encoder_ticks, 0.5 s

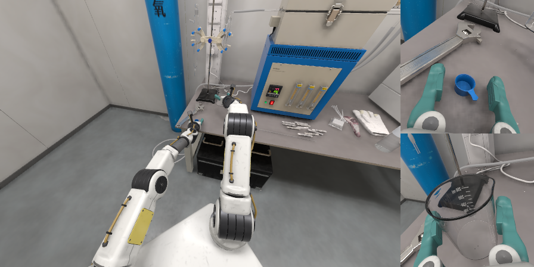R joints 36 43 -6 75 -54 -30 -130, 629 -559 124, 94 -29 -18, -30 -95 0, 70. L joints -39 74 22 38 -129 16 -69, 604 -354 23, 77 -59 -24, -61 -79 0, 56. Torso joints 261. Camera 14 -43 557, 62 -35 -70, -50 -87 0
2455,2539,1975,2897,1438,1711,568,70,1602,2892,2298,2475,583,2229,1261,56,261

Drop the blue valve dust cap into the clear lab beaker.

2455,2539,1975,2898,1438,1711,567,61,1600,2906,2273,2415,943,2146,909,56,261
